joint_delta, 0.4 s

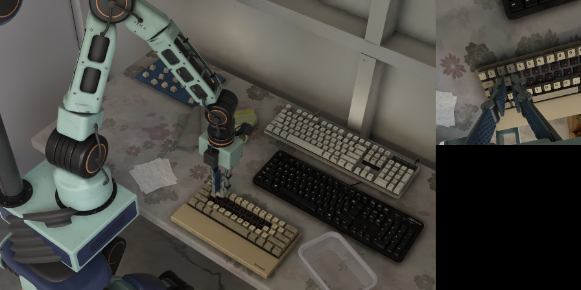R joints -8 23 -54 133 32 37 -69, 290 -214 59, 0 1 -100, 0 -100 -1, 12. Torso joints 252. Base. Camera -599 -873 1332, 56 42 -71, 60 -80 0

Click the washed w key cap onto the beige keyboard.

R520513520502520488482488 B500500500
